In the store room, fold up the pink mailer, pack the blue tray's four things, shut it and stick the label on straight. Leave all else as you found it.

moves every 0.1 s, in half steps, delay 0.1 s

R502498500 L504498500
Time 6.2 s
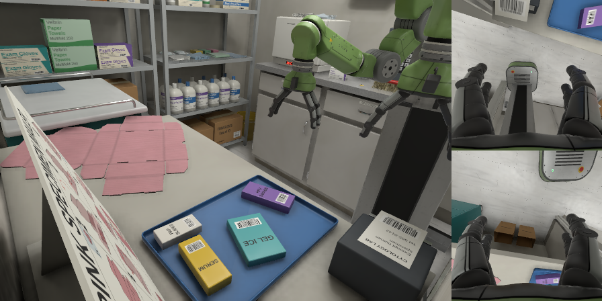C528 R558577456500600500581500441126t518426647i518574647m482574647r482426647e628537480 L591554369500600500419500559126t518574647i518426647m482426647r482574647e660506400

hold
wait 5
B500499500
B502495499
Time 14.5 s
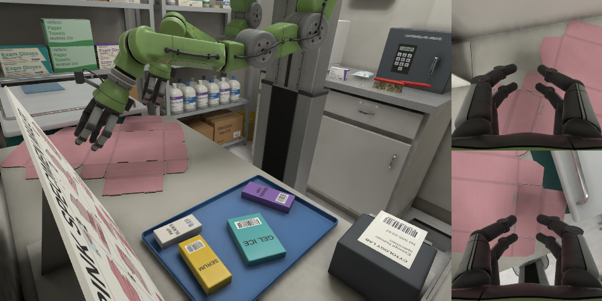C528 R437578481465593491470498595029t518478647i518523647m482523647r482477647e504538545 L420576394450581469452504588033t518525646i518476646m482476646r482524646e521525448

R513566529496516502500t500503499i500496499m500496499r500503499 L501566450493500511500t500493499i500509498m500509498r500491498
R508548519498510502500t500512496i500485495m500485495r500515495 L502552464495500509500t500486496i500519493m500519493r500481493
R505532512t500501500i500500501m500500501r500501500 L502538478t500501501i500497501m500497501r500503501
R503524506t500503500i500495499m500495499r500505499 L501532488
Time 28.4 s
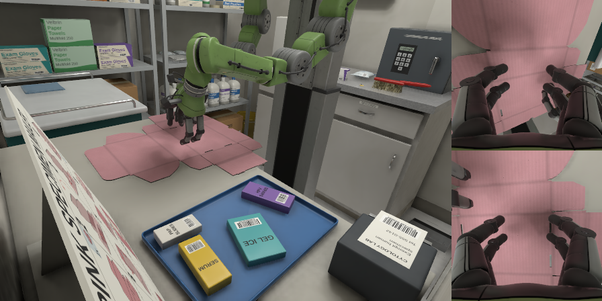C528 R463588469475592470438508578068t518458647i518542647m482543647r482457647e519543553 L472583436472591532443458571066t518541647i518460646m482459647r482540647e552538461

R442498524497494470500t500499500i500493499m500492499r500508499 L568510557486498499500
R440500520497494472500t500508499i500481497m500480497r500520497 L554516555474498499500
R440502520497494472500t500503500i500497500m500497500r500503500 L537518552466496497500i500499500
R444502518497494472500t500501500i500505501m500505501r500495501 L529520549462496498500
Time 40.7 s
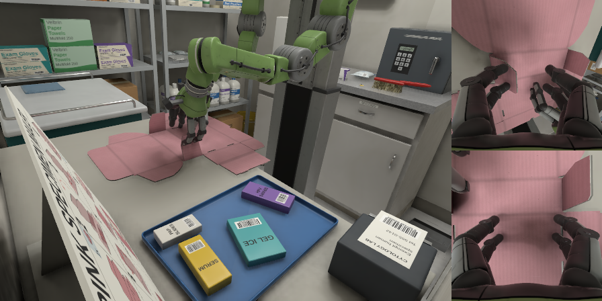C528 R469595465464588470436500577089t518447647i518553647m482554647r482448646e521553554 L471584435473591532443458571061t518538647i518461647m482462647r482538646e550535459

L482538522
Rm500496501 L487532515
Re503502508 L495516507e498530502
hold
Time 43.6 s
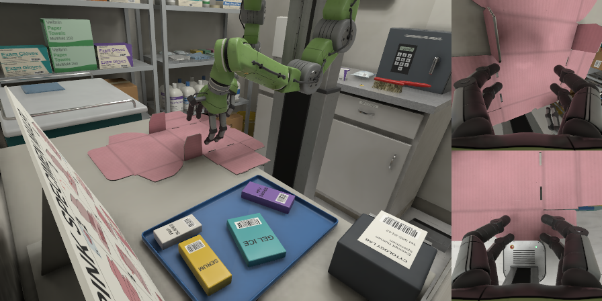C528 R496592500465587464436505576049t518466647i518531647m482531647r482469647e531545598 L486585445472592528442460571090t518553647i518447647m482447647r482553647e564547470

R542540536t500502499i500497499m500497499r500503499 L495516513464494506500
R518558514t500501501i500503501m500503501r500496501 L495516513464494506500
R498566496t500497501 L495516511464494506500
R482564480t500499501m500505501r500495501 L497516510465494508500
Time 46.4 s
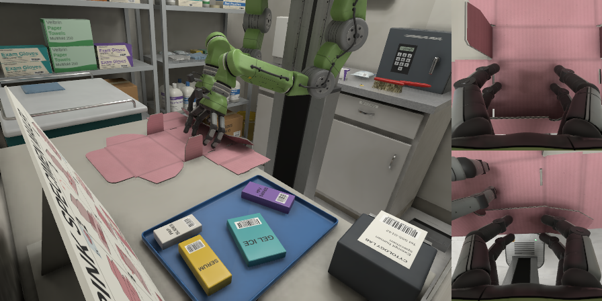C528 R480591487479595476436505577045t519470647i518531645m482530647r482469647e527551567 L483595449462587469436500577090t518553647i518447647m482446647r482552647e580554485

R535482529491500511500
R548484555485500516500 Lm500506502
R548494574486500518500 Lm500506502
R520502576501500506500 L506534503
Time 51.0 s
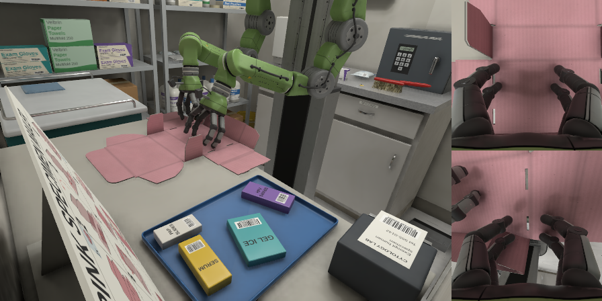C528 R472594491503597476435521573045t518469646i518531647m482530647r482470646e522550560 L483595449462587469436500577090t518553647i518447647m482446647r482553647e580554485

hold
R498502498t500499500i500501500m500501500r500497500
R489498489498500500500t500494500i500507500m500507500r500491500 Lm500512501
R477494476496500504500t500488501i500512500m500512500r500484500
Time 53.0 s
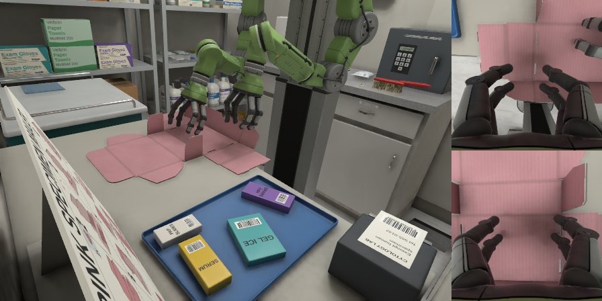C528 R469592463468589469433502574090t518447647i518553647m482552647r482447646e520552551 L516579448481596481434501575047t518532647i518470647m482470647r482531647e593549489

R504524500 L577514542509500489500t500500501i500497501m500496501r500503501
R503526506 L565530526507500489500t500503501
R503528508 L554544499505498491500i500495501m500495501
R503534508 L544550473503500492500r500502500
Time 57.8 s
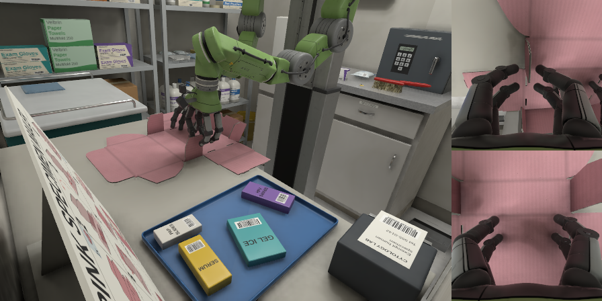C528 R470595460465588468433500574090t518447647i518553647m482553646r482447646e520552551 L486586429493600506435491575028t518522646i518478646m482479646r482522646e553539465

L496502496
hold
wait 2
L498502500t500497500i500503500m500502500r500497500
L498502502t500495498i500507498m500507498r500493498
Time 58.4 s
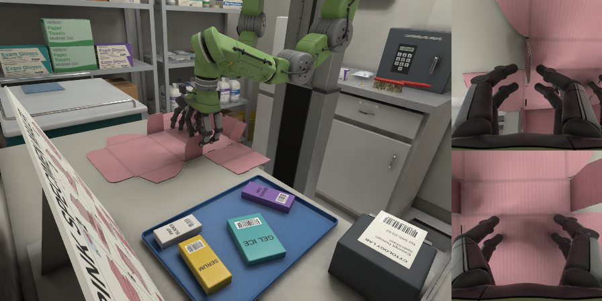C528 R470595460465588468433500574090t518447647i518553647m482553646r482447646e520552551 L486586428493600506435491575030t518523647i518477647m482478646r482523646e553539465

Rm500497502 Lt500498500i500502500m500502500r500499500
Lt500496500i500504500m500504500r500496500
L498502498i500503501m500503501r500498501
Lt500496501r500497501
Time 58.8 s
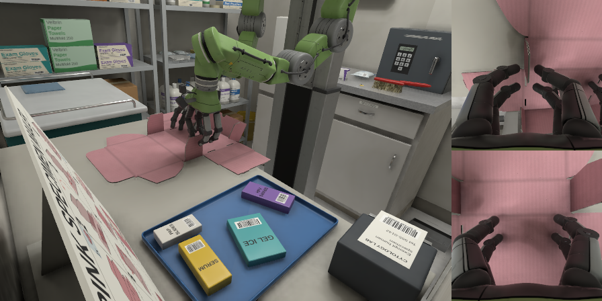C528 R470595460465588468433500574090t518447647i518553647m482553646r482447646e520552551 L486586429493600506435491575022t518519646i518481646m482481646r482519646e553539465

Rr500497502 Lt500496500i500504500m500504500r500496500
Lt500495500i500505500m500505500r500495500
Lt500495500i500505500r500495500
Lt500495500i500505500m500505500r500495500
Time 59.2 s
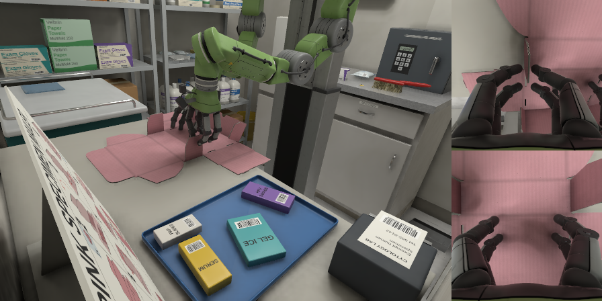C528 R471595460465588468433500574090t518447647i518553647m482553647r482447647e520552551 L486586429493600506435491575012t518514647i518486646m482486646r482515646e553539465

Lt500495500i500505500m500505500r500495500
Rr500497500 Lt500495500i500505500m500505500r500495500
Lt500495500i500505500m500505500r500495500
Lt500500499i500501500m500505500r500495500
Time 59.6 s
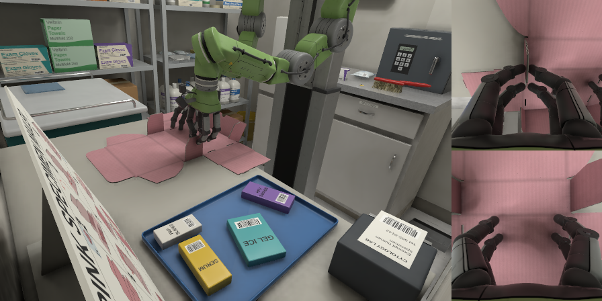C528 R471595460465588468433500574090t518447647i518553647m482553647r482447647e520552551 L486586429493600506435491575001t518508647i518491647m482491647r482509647e553539465

Lt500490495i500515493m500513494r500487494
Lt500481489i500528483m500525484r500475484
Lt500475485i500535476m500533476r500467476
Rm500497501
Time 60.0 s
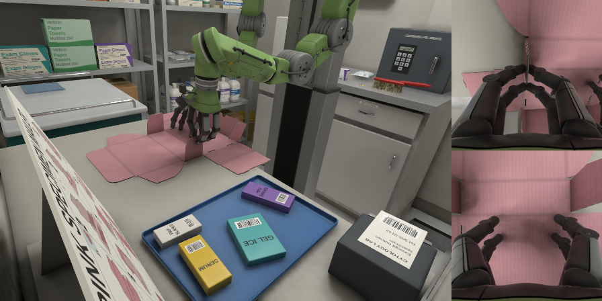C528 R471595460465588468433500574090t518447647i518553647m482553647r482447647e520552551 L486586429493600506435491575000t518506646i518493646m482495646r482505646e553539465

L507498505498498502500t500476485i500535477r500468478
L515496513494498505500
L520496518493500507500
L522498520495500507500
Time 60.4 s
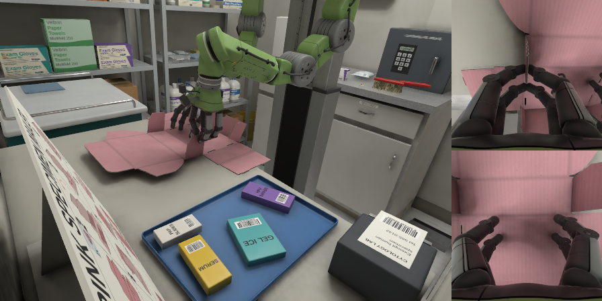C528 R470595460465588468433500574090t518447647i518553647m482553646r482447646e520552551 L488585430491600503434492575000t519505646i518493646m482495645r482505645e556541467

L522500522495498507500
L524504522495498507500
L525508524495500507500
L525512524497500506500
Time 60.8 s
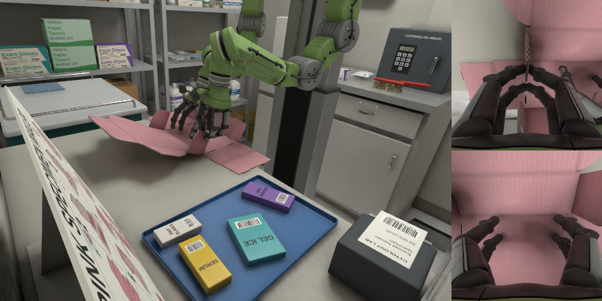C528 R471595460465588468433500574090t518447647i518553647m482553646r482447646e520552551 L492585434485599498434492575000t519505646i518493646m482495645r482505645e563544472

Rm500497502 L522516522496500504500
L522518520496498504500
L522524520494498505500
L522528520495498507500
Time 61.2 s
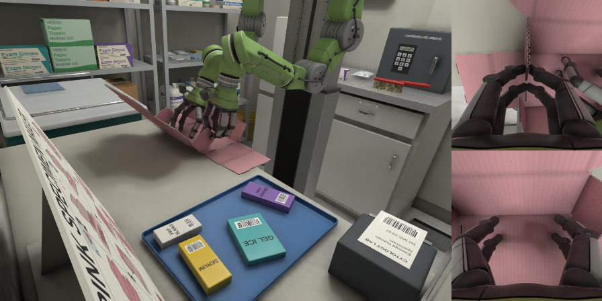C528 R471595460465588468433500574090t518447647i518553647m482553646r482447646e520552551 L496587438480598494434491575000t519505646i518493646m482495645r482505645e571548477

L520530518497500506500
L518532514496500504500
L515536513496498504500
L511538511496498504500
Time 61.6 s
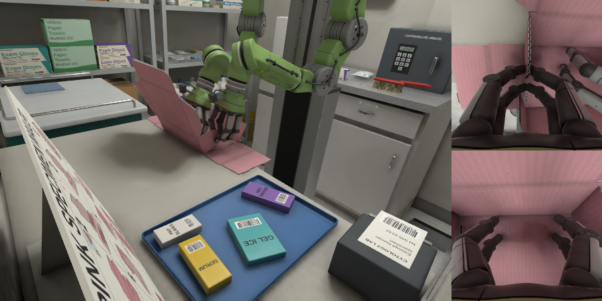C528 R471595461465588468433500574090t518447647i518553647m482553647r482447646e520552551 L499591441475596489434492575000t519505646i518493646m482495645r482505645e579551482

L507536505
R501534506 L502532502
R498512502 L500526498
R498484498502500498500t500503500i500498500m500497501r500502501
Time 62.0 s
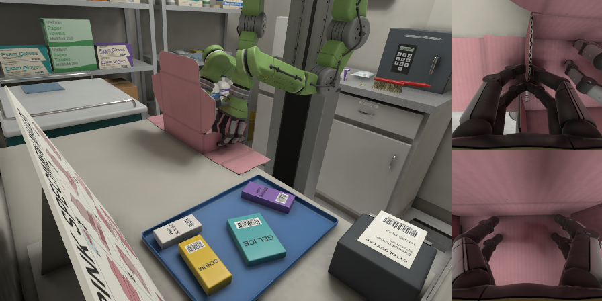C528 R471595461465588468433500574090t518447647i518553647m482552647r482446647e520552551 L501596442473595487434491575000t518505646i518493646m482495645r482505645e584552485

R503458508504500496500t500509500i500493500m500493500r500509500
R508434521505500491500t500512500i500489500m500492499
R516432537509502489500i500489500m500491499r500510499
R512434541511502487500t500506500i500489499m500490499r500511499
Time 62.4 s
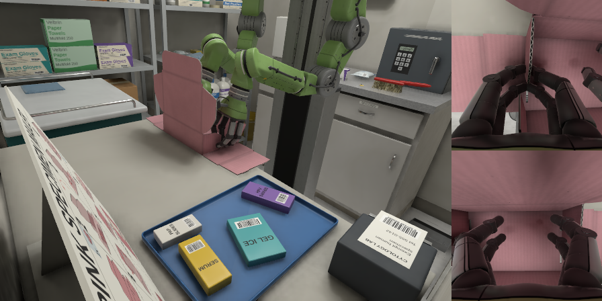C528 R472586464468590471433500574073t518456647i518545647m482545647r482454647e520551550 L500596442473595487434491575000t518505646i518493646m482496645r482505645e584553485

R495452551511502485500t500504500i500490500m500489500r500512500
R476472559510500481500i500495500m500495500r500505500
R464486562510500481500t500504500i500496500m500495500r500505500 L500512500
R462492558510500483500t500505500r500503500
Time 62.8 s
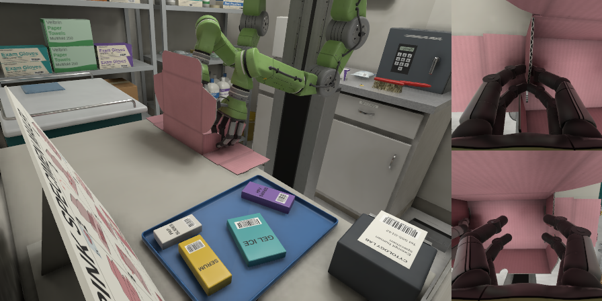C528 R470577474478595477433503574058t518461647i518535647m482535647r482464647e519547551 L500596442473595487434491575000t518505646i518493646m482496645r482505645e584553485

R467496552509500485500t500505500m500498500
R474496541507500487500t500506499i500490498m500491498r500509498
R486498524t500502500i500499500m500499500r500501500
Rm500501500
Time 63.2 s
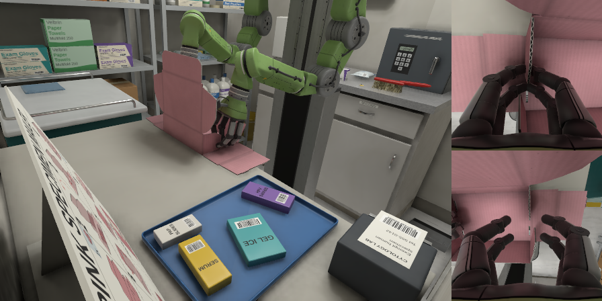C528 R464576484488598482433506574046t518468646i518530646m482530646r482470646e516545551 L500596442473595487434491575000t518505646i518493646m482496645r482505645e584552485

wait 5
R500500500
hold
hold
R500518500t500501500i500498500m500498500r500502500e505496506 Lt500479488i501531481m500528482r500471482e500488500
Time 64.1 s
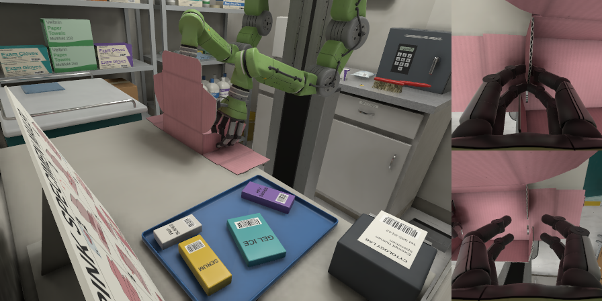C528 R464576485488598482434505575049t518467647i518532646m482533646r482467646e516544551 L500596442473595487434492575000t518505646i518493646m482496645r482505645e584552485

R500536500t500506499i500491499m500491499r500509499 Lt500481490i501529483m500526484r500474484
R500544502t500505500i500495500m500495500r500505500 Lt500482490i501527484m500524485r500475485
R498544502t500504500i500495500m500496500r500505500 Lt500483491i501526486m500523487r500477486
R498538500500500500500t501500500i500499500r500501500 Li501525486m500522487r500477487
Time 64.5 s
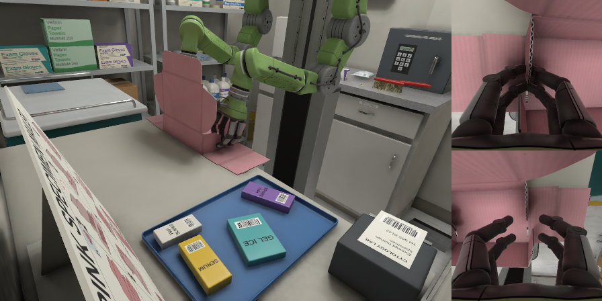C528 R464582485488598482433505574039t518472646i518527646m482527646r482473646e517545553 L500596442473595487434491575000t518506646i518493646m482496645r482505645e584551485

R500532500t500506499i500490498m500490498r500510498 Lt500484492i501524487m500521488r500478488
R502518500t500502500i500499500m500499500r500501500 Li501523487
Rt500504499i500494499m500495499r500506499 Li501523488r500479488
Rt500499501i500504501m500503501r500497501
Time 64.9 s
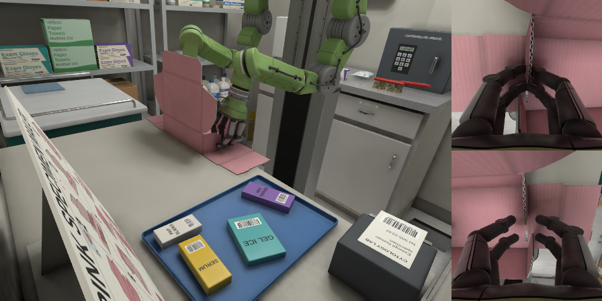C528 R464588485488598483433505574030t518476646i518521645m482522645r482478645e518547554 L500596442473595487434491575000t518506646i518493646m482495645r482505646e584551485

Rt500501501i500499501m500499501r500501501 Li501523488m500520489
Rt500503501i500497501m500497501r500503501 Li501522488
Rt500505500 Li501522488
Rt500505500i500495500m500495500r500505500 Li501522488
Rt500505500i500495500m500495500r500505500
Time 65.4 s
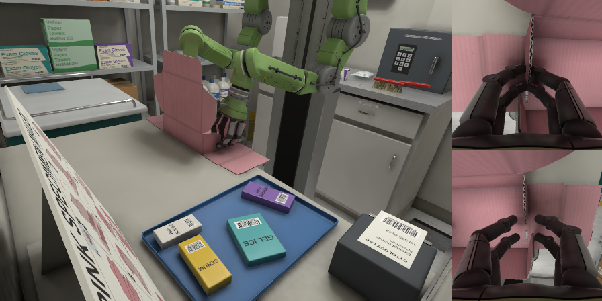C528 R464588485488598482433505574026t518479647i518520647m482521647r482480647e518547554 L500596442473595487434491575000t518506646i518493646m482495645r482505646e584551485

Rt500505500i500495500m500495500r500505500
Rt500505500i500495500m500495500r500505500
Rt500505500i500495500m500495500r500505500
Rt500505500i500495500m500495500r500505500
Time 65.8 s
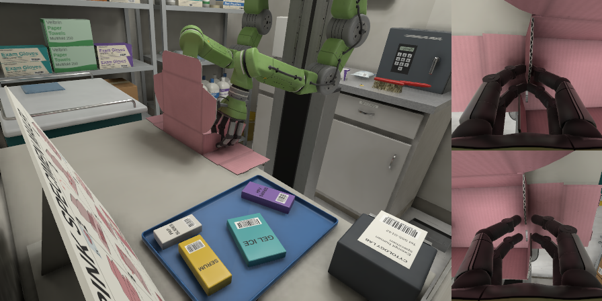C528 R464588485488598482433505574014t518485647i518515647m482516647r482486647e518547554 L500596442473595487434491575000t518506646i518493646m482495645r482505646e584551485

Rt500505500i500495500m500495500r500505500
Rt500505500i500495500m500495500r500505500
Rt500505500i500495500m500495500r500505500
Rt500505500i500495500m500494500r500505500
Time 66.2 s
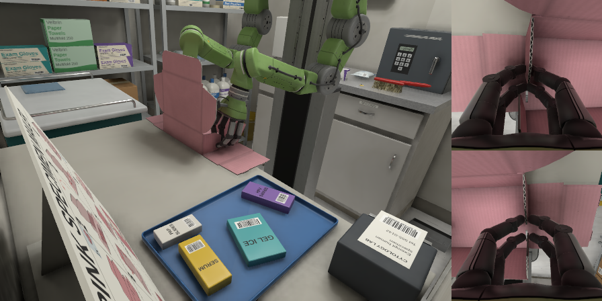C528 R464588485488598482433505574002t518491647i518509647m482510647r482491647e518547554 L500596442473595487434491575000t518506646i518493646m482495645r482505646e584551485

Rt500503499i500495498m500495498r500504498
Rt500508495i500486493m500487493r500513493
Rt500514492i500478488m500479488r500521488
R500502498t500516491i500477487m500478487r500522487 Lt500488494i501517492m500515492r500484492
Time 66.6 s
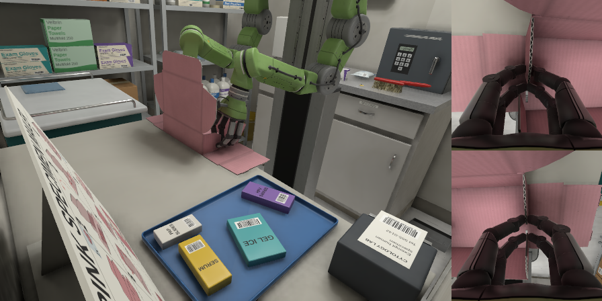C528 R464588485488598482433505574000t518493647i518507647m482508646r482493646e518547554 L500596442473595487434491575000t518506646i518493646m482495645r482505646e584551485

R500508498498500502500t500515492m500479488 Lt500496499i500506498m500505498r500494498
R500516498495500507500r500521488 Lt500501500i500499500m500499500r500501500
R500524500493500507500i500479488m500479489 Lt500501500i500499500m500499500
R500530500495500507500r500521489 L502508500t500499499i500501500m500501500r500499500
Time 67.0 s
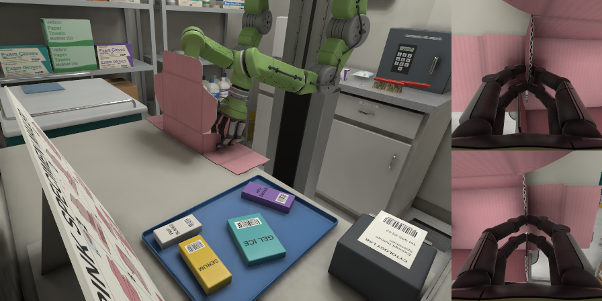C528 R464589485485597480433505574000t518493646i518506646m482507646r482494646e519547555 L500596442473596488434491575000t518508647i518492646m482495645r482507646e584551485

R500536500495500507500 L500488498502500498500t500500499i500500499m500499500r500500501
R500542500496500504500 L497462494t500503500i500497500m500496501r500503500
R500546500496500504500 L493442493504500500500t500511500i500490500m500490501r500509500
R502546502496500504500 L493438493t500518499i500484500m500483500r500515500
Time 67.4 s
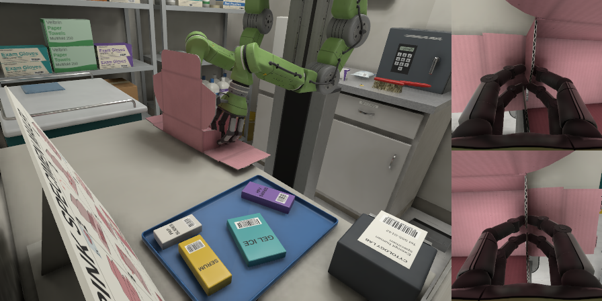C528 R463591484479595475433505574000t518494645i518506644m482507646r482494646e522549558 L500591442474596488434491575005t518510647i518490646m482491646r482508646e583550484

R506548501496500504500 L495438492504500498500t500521499i500482500m500477499r500519500
R504546504496502502500 L503442492504500498500t500501500i500499500m500496500r500503500
R505546506496502502500 L539462484510502499500t500498500i500499500m500498500r500503500
R505546506496500502500 L578486476516502500500t500501500i500496500m500498500r500505500
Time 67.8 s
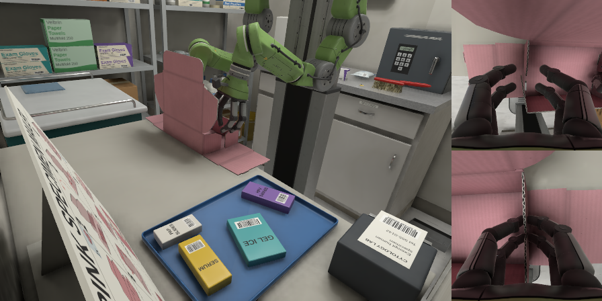C528 R463595483474592470434505575000t518493645i518506644m482507646r482494646e524550562 L501579440474596491434489575033t518525646i518477646m482475646r482522646e579547481

L597506468520502502500t500511500i500488500m500489500r500513500
R505546506504500498500 L594520460521502504500t500514500i500485500m500486500r500515500
L580540454521502508500
L567552449519500512500i500494500
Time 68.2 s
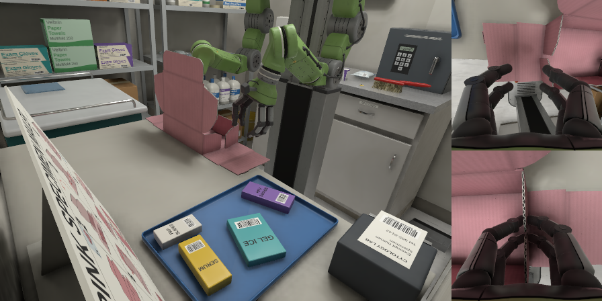C528 R463595483471590468433505574000t519493645i518506644m482507645r482494645e525551563 L521580434471595505436477573054t518535646i518466647m482466646r482534646e586546484

L553554452517500512500
L542546460513500511500
L522530476507500505500
L505512489
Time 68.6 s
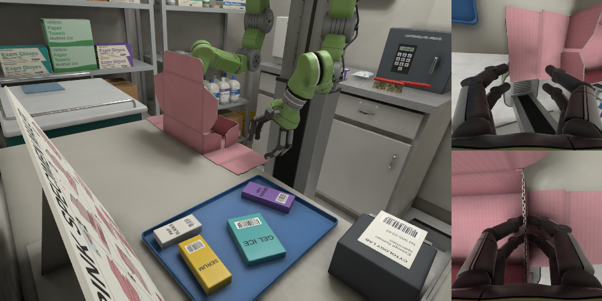C528 R463595483472590468433505574000t519493645i518506644m482507645r482494645e525551563 L532590426462591516439462570060t518538646i518462646m482462646r482538646e587548484

hold
hold
hold
hold
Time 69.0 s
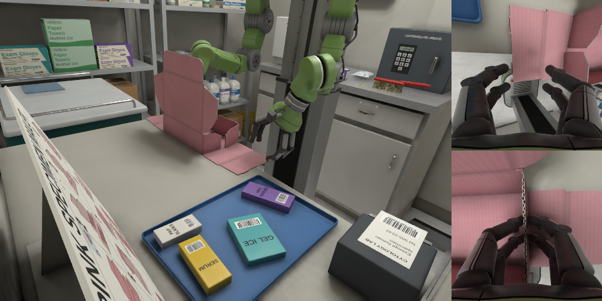C528 R463595483472590468433505574000t519493645i518506644m482507645r482494645e525551563 L532590426462591516439463570060t518538646i518462646m482462646r482538646e587548484

L494502497
hold
L494502497
hold
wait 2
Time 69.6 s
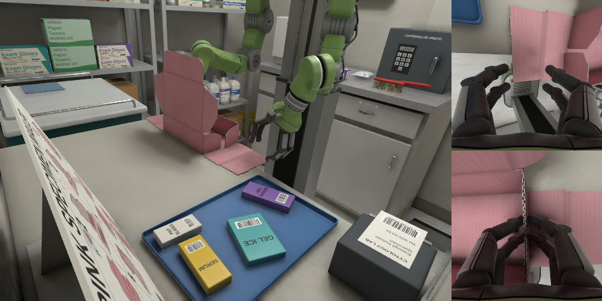C528 R463595483472590468433505574000t519493645i518506644m482507645r482494645e525551563 L532590425462591516439463570060t518538646i518462646m482462646r482538646e587548484

R504536504t500521488i500471483m500470482r500530482 L494518501
R502528504t500523486i500468480m500467479r500532479 L494536503502498500500
R502520502r500533479 L494544505
R500510500502498498500 L497540506500498500500
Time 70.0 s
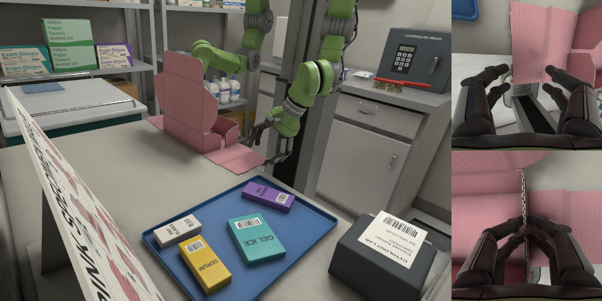C528 R463595483472591469433505574000t519494645i518506644m482507645r482494645e525551563 L531595426462591516439462569060t518538646i518462646m482462646r482538646e587549484

R500502500502498498500r500533478 L489526515
R500494498 L482512522
L477502527
L479496526
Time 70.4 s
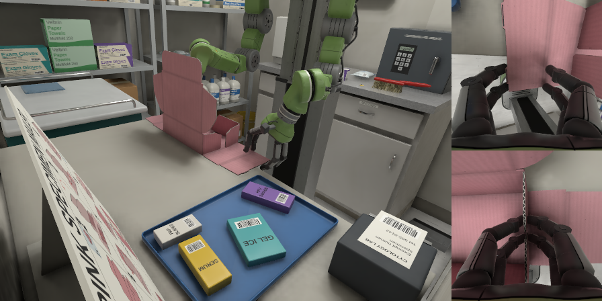C528 R463594483473591470433505574000t519493645i518506644m482507645r482495645e525551563 L528599429462591516438462569060t518538646i518462647m482462646r482538646e588550487

R500500502 L488480517
L497462506
L494452501i500502500
L488450499500498500500t500499500i500501500m500501500r500499500
